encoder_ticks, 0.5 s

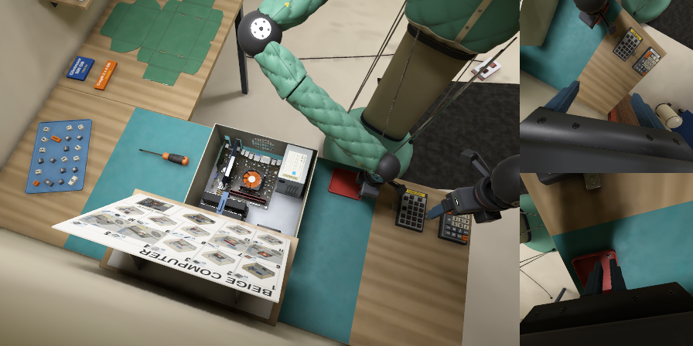R joints 77 18 -112 103 70 -68 -19, 623 78 65, 0 0 -100, 94 34 0, 14. L joints 97 57 -98 118 92 -86 -76, 694 254 402, 0 0 -100, -69 72 0, 93. Torso joints 915. Base. Camera 1111 17 1138, -28 -23 -93, -61 80 -1
2920,2252,773,3216,2843,1269,1835,14,3154,2697,931,3391,3094,1072,1188,93,915,0,0,2048

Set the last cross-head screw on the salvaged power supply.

2915,2253,789,3218,2837,1253,1945,14,3154,2697,931,3391,3094,1072,1188,93,915,0,0,2048
